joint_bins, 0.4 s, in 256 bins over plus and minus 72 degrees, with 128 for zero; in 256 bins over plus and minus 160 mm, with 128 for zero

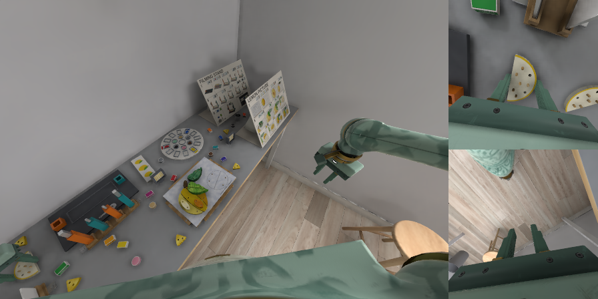R joints 48 82 -64 120 102 -92 135, 334 -398 192, 0 -1 -100, 93 36 -1, 32. L joints 49 79 -108 59 135 -42 21, 226 669 14, -1 0 -100, -73 68 0, 49. Torso joints 434. Base. Head -8 50. Camera 113 -11 667, 64 -9 -77, -14 -99 0

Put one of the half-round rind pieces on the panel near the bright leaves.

128 128 128 128 128 128 128 73 137 136 129 140 114 122 142 86 128 128 128 128 128 128
